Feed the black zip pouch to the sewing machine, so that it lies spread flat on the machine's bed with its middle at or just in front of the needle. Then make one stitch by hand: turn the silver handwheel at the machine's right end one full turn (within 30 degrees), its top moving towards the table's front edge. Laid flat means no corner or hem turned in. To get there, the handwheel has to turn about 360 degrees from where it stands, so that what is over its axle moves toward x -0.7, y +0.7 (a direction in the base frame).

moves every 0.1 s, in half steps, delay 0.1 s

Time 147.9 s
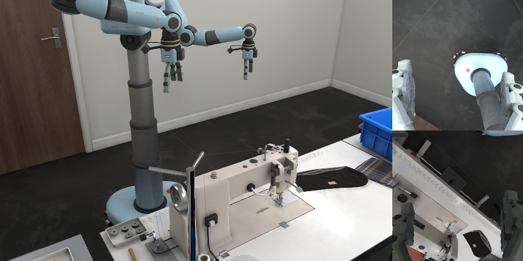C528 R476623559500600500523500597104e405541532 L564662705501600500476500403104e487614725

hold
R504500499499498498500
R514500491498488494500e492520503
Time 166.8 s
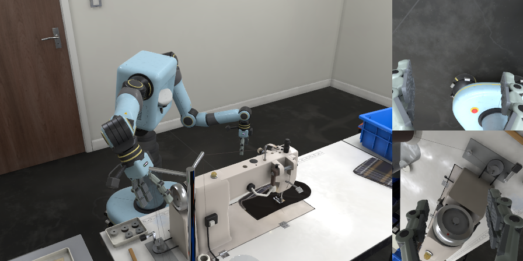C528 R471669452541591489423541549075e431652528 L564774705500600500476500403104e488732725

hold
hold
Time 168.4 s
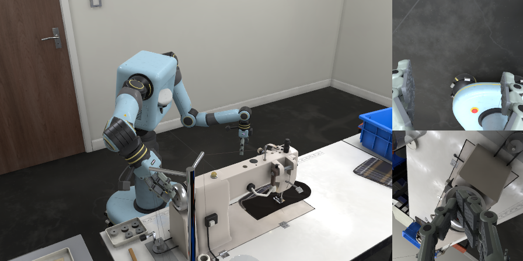C528 R480668458554584498427548548000e430654528 L564774705501600500476500403104e488732724

L501500502
hold
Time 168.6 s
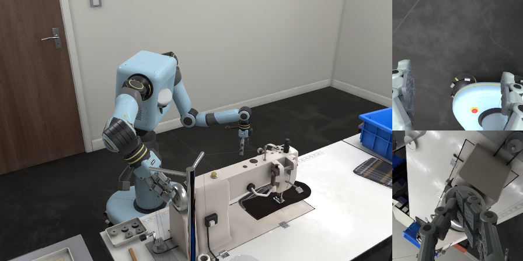C528 R480668458554584498427548548000e430653528 L564774705501600500476500403104e488732724

R512498508
hold
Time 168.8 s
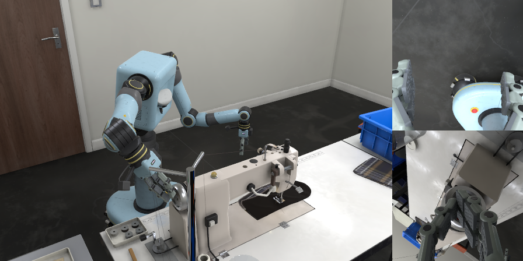C528 R480668458554584498427548548000e430653528 L564774705501600500476500403104e488732724

hold
L501502502
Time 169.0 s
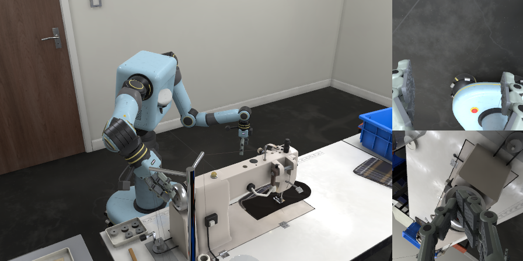C528 R480668458554584498427548548000e430653528 L564774705501600500476500403104e488732724

R512500515504498499500
R511504530511498500500
R506512538516498503500
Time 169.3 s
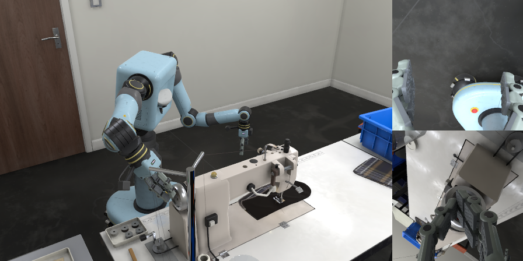C528 R479668458554584499427547549000e429654528 L564774705501600500476500403104e488732724

R506522540519496506500
R511528534517496506500
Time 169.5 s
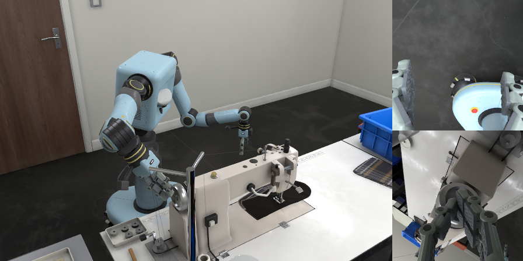C528 R478669461552585503426543551000e427654529 L564774705501600500476500403104e488732724

R516534526515498505500
R520538518508498505500
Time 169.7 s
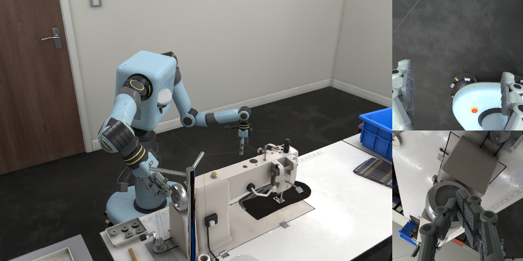C528 R476672464549587509424538553000e426654529 L564774705501600500476500403104e488732724

R525542510504498505500
R532540501501500504500
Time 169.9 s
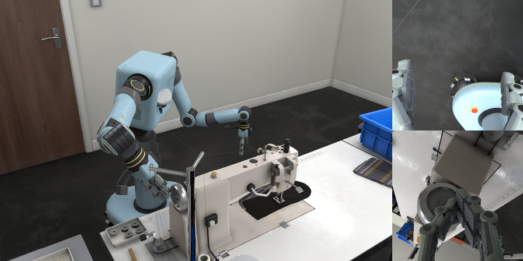C528 R476674465548587510423536553000e426655529 L564774705501600500476500403104e488732725

R537536491496502501500
R542530482491502499500
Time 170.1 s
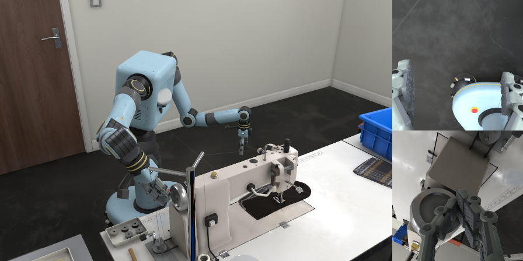C528 R476678464546588510422534553000e427656529 L564774705501600500476500403104e488732725

R545522477488502496500
R546508474486502492500
